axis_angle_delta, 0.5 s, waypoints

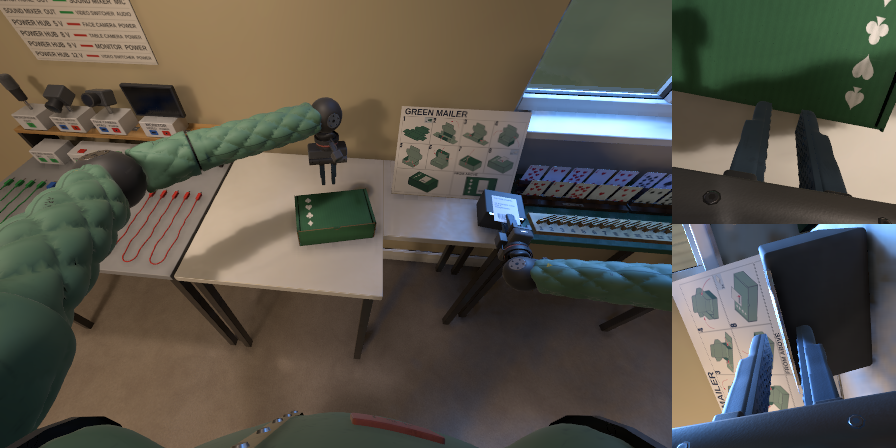R 706 -533 78, 96 -25 -14, -13 4 -99, 20. L 822 20 146, -11 -1 -99, -12 99 0, 20. Base. Head 0 50. Camera 142 -5 753, 64 0 -77, 0 -100 0

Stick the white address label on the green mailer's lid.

right position: 0.1 0.0 0.1; gripper: 0.0
left position: -0.1 0.0 0.1
base: 0.0 0.0 0.0
